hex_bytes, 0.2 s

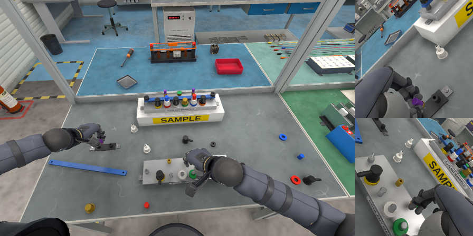R 62 607 237, 0 100 0, -53 0 85, 43, tips 15 18 125, 24 76 126, 6 76 125, -10 40 66, -21 39 59. L -337 619 369, 1 100 4, -13 4 -99, 3, tips 16 -36 124, 24 -57 126, 6 -50 124, -10 -40 59, -22 -40 54. Base. Camera 694, 0 78 63, 100 0 0

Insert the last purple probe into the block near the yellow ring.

6396D67F47F87FD95A8D5800800800800800800800800800800800800800800800A3783B7C68028138EEFFF8047E47FF7FE8177F97F87EC8048017F57EB7FE7FC7EF800800800
